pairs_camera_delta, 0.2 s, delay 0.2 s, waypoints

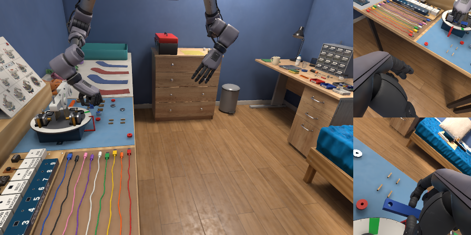R -399 -49 1023, -12 89 45, 98 2 21, 5, tips 15 31 108, 22 58 109, 5 45 64, -12 42 58, -28 40 52. L 114 -231 1102, -40 48 78, 41 -67 62, 96, tips 15 12 123, 26 -105 124, 5 -106 125, -16 -106 122, -40 -102 103. Base. Camera 568, 5 -89 -46

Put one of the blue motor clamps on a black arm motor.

R: position x=-26 y=+20 z=-76 rotation rx=-0.8 ry=+5.7 rz=+3.6 grip=-5 thumb thumb_x=+2 thumb_y=+3 thumb_z=-1 index index_x=-1 index_y=-4 index_z=-2 middle middle_x=+0 middle_y=+0 middle_z=+0 ring ring_x=+0 ring_y=+0 ring_z=+0 little little_x=+0 little_y=-1 little_z=+1 | L: position x=+0 y=+1 z=+0 rotation rx=+0.1 ry=-0.2 rz=-0.2 | base forward=+0 left=+0 turn_left=+0.0
